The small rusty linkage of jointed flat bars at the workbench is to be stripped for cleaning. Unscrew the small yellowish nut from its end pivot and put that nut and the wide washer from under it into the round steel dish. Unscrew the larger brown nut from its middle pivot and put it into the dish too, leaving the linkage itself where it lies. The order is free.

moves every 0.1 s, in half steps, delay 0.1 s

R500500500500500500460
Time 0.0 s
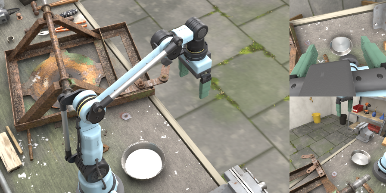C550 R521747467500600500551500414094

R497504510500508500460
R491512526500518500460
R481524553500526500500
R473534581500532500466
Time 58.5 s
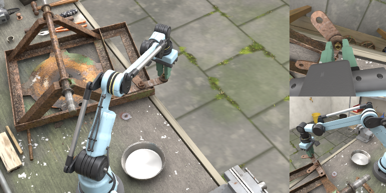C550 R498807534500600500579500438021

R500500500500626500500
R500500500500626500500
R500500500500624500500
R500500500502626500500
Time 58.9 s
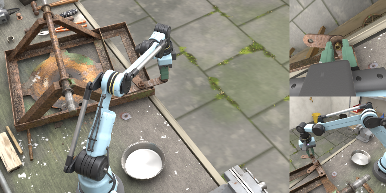C550 R498807534500600500503500400021

R500500500502626500500
R500500500500624500500
R500500500500616500500
R500500500500576500500
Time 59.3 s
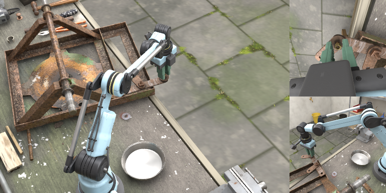C550 R498807534500600500425500433021

R500500500500532500500
hold
hold
R500500500500500500479
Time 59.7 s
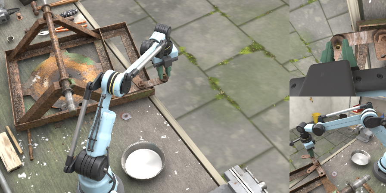C550 R498807534500600500407500462021

hold
hold
hold
R500500500500492500500
R500500500500452500500
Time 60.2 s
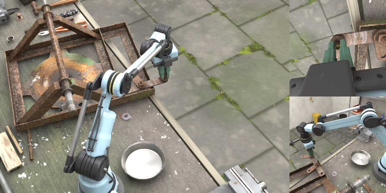C550 R498807534500600500407500462012

R500500500500406500500
R500500500500380500500
R500500500500376500500
R500500500500376500500
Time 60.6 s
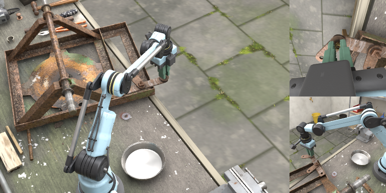C550 R498807534500600500439500420012

R500500500500374500500
R500500500500376500500
R500500500500374500500
R500500500500374500500
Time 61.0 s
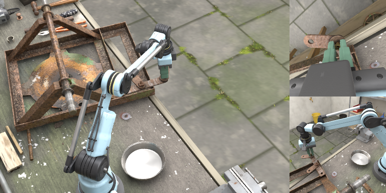C550 R498807534500600500522500402012

R500500500500374500500
R500500500500374500500
R500500500500374500500
R500500500500374500500
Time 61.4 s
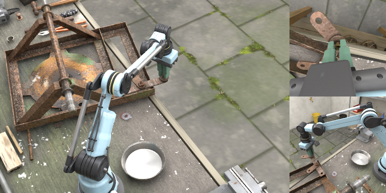C550 R498807534500600500589500454012

R500500500500374500500
R500500500500374500500
R500500500500376500500
R500500500500374500500
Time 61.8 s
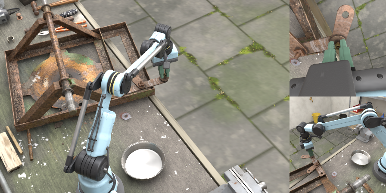C550 R498807534500600500592500538012

R500500500500376500500
R500500500500374500500
R500500500500374500500
R500500500500374500500
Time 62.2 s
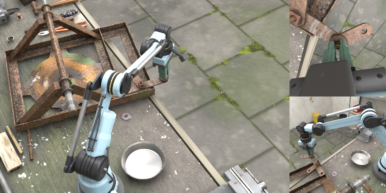C550 R498807534500600500530500595012

R500500500500376500500
R500500500500374500500
R500500500500382500500
R500500500500424500500
